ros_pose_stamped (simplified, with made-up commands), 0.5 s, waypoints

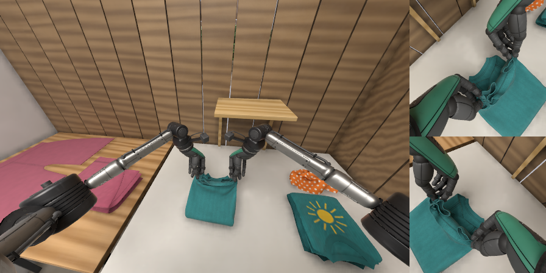R 533 -40 896, -49 7 -87, 82 37 -44, 0, tips 14 39 125, 21 52 126, 3 52 126, -13 47 122, -28 49 109. L 519 109 892, -50 -7 -86, -81 38 44, 0, tips 17 -48 121, 25 -59 127, 5 -52 125, -13 -48 121, -27 -50 110. Base. Camera 136 14 1342, 83 13 -54, 15 -99 -2
right_pose: {position: {x: 0.5327, y: -0.0405, z: 0.8962}, orientation: {x: -0.551, y: -0.794, z: 0.114, w: 0.232}}
right_gripper: {position: 0.0000}
right_thumb: {thumb_x: 0.0144, thumb_y: 0.0386, thumb_z: 0.1255}
right_index: {index_x: 0.0211, index_y: 0.0515, index_z: 0.1259}
right_middle: {middle_x: 0.0032, middle_y: 0.0525, middle_z: 0.1259}
right_ring: {ring_x: -0.0127, ring_y: 0.0466, ring_z: 0.1217}
right_little: {little_x: -0.0280, little_y: 0.0487, little_z: 0.1092}
left_pose: {position: {x: 0.5189, y: 0.1089, z: 0.8921}, orientation: {x: 0.544, y: -0.798, z: -0.117, w: 0.232}}
left_gripper: {position: 0.0000}
left_thumb: {thumb_x: 0.0171, thumb_y: -0.0475, thumb_z: 0.1213}
left_index: {index_x: 0.0247, index_y: -0.0591, index_z: 0.1269}
left_middle: {middle_x: 0.0046, middle_y: -0.0516, middle_z: 0.1246}
left_ring: {ring_x: -0.0129, ring_y: -0.0478, ring_z: 0.1212}
left_little: {little_x: -0.0272, little_y: -0.0498, little_z: 0.1095}
base: {forward: 0.0000, left: 0.0000, turn_left: 0.000}

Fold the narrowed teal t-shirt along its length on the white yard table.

right_pose: {position: {x: 0.5639, y: -0.0404, z: 0.8620}, orientation: {x: -0.567, y: -0.768, z: 0.126, w: 0.269}}
right_thumb: {thumb_x: 0.0211, thumb_y: 0.0810, thumb_z: 0.1021}
right_index: {index_x: 0.0185, index_y: 0.0286, index_z: 0.1147}
right_middle: {middle_x: 0.0047, middle_y: 0.0401, middle_z: 0.1198}
right_ring: {ring_x: -0.0127, ring_y: 0.0473, ring_z: 0.1217}
right_little: {little_x: -0.0275, little_y: 0.0494, little_z: 0.1092}
left_pose: {position: {x: 0.5475, y: 0.1096, z: 0.8610}, orientation: {x: 0.563, y: -0.772, z: -0.129, w: 0.267}}
left_thumb: {thumb_x: 0.0199, thumb_y: -0.0753, thumb_z: 0.1046}
left_index: {index_x: 0.0189, index_y: -0.0337, index_z: 0.1156}
left_middle: {middle_x: 0.0050, middle_y: -0.0428, middle_z: 0.1200}
left_ring: {ring_x: -0.0129, ring_y: -0.0477, ring_z: 0.1212}
